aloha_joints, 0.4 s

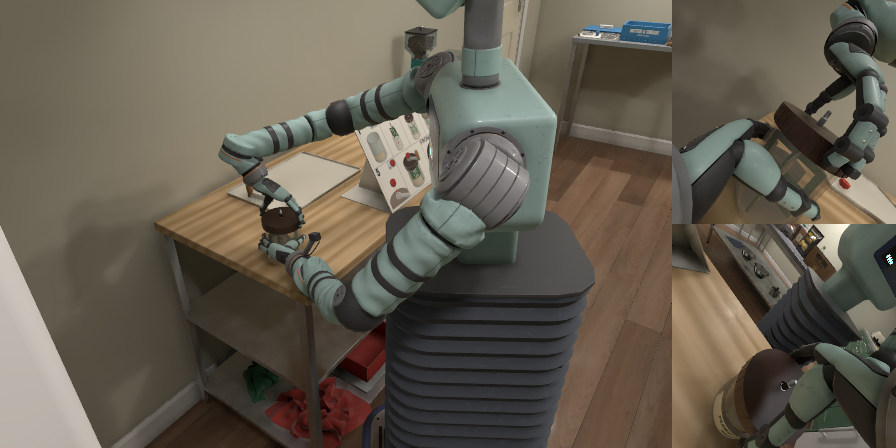R joints 54 40 -50 75 146 -136 -66, 428 -203 112, 0 0 -100, -93 37 0, 81, tips 13 -17 100, 18 98 99, 4 96 103. L joints 39 4 -74 61 79 24 35, 425 -198 59, 0 -99 -14, -100 0 0, 81, tips 13 9 104, 18 -92 102, 3 -91 104. Torso joints 318. Base. Camera 185 883 779, 8 -84 -53, -100 -7 -4
[0.683, 0.071, -1.283, 1.067, 1.376, 0.416, 0.610, 1.00, 0.013, 0.009, 0.104, 0.018, -0.092, 0.102, 0.003, -0.091, 0.104, 0.939, 0.705, -0.869, 1.305, 2.554, -2.367, -1.155, 1.00, 0.013, -0.017, 0.100, 0.018, 0.098, 0.099, 0.004, 0.096, 0.103, 0.318, 0.000, 0.000, 0.000]

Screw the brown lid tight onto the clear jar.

[0.682, 0.071, -1.283, 1.066, 1.376, 0.416, 0.611, 0.90, 0.013, -0.012, 0.107, 0.017, -0.077, 0.106, 0.003, -0.083, 0.105, 0.848, 0.730, -0.749, 1.353, 2.452, -2.212, -1.030, 1.00, 0.012, -0.013, 0.102, 0.018, 0.097, 0.100, 0.003, 0.096, 0.101, 0.318, 0.000, 0.000, 0.000]
